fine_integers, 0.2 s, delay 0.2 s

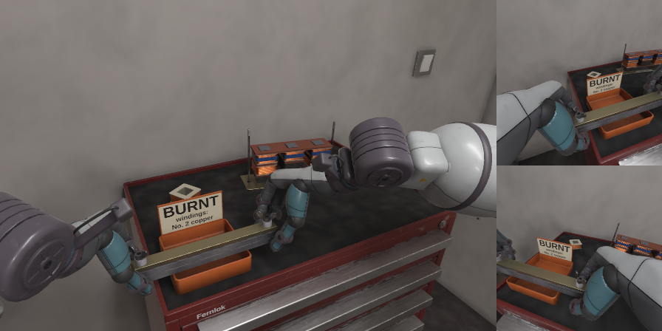R 731 121 52, -6 43 -90, 98 19 3, 25, tips 22 27 153, 22 91 154, 9 53 88. L 686 357 52, 11 -41 -90, -98 -19 -3, 26, tips 22 -26 153, 22 -91 154, 8 -54 86. Camera 235 292 455, 86 -23 -45, -25 -97 0
73102,12149,5208,-17619,-21559,-4282,2457,2183,2704,15310,2205,9081,15440,863,5321,8791,68633,35724,5185,21821,-18158,5208,2557,2195,-2633,15289,2184,-9078,15433,849,-5382,8643

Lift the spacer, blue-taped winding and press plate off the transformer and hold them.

73264,11437,6563,-17621,-21558,-4279,2440,2202,2622,15309,2215,8884,15435,867,5466,9283,68385,36443,6745,21839,-18132,5185,2499,2217,-2607,15281,2187,-8991,15437,850,-5463,9255
